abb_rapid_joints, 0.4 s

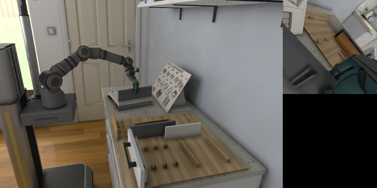R joints -38 55 -33 63 -12 71 99, 587 76 118, 1 -1 -100, 21 -98 1, 11, tips 13 27 104, 18 50 105, 4 51 105. Torso joints 494. Base. Camera 303 -1212 627, 23 90 -37, 97 -24 2
MoveAbsJ [-37.5,54.6,-32.6,62.7,-12.0,70.9,98.8], vmax, fine, tool0;
g_MoveTo 10.9;
Set_thumb [13.1,26.8,104.2];
Set_index [18.1,50.1,105.3];
Set_middle [3.8,50.6,105.2];
Set_torso [494.3];
Set_base [0.0,0.0,0.0];

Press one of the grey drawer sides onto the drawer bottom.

MoveAbsJ [-37.2,54.7,-32.3,62.6,-11.7,70.7,98.6], vmax, fine, tool0;
g_MoveTo 0.0;
Set_thumb [15.3,43.0,99.0];
Set_index [16.8,40.1,101.8];
Set_middle [3.9,44.1,102.3];
Set_base [0.0,0.1,0.0];
